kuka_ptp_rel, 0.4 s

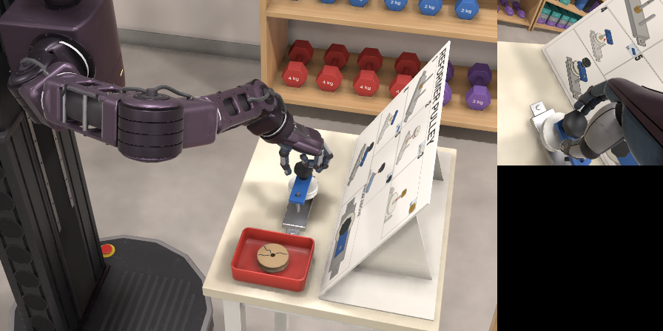R joints 113 37 -125 118 58 -46 74, 494 -63 81, 0 -1 -100, 91 41 -1, 43, tips 12 12 104, 20 67 105, 6 67 105, -8 34 55, -18 33 50. Torso joints 573. Base. Camera 643 -1116 1063, -17 72 -68, 98 21 -3

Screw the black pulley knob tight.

PTP_REL {A1 -2.32, A2 2.94, A3 1.18, A4 -10.01, A5 38.68, A6 12.62, A7 -65.33}
GRIP(43.3)
SET_little({little_x -0.4, little_y -1.0, little_z -0.4})
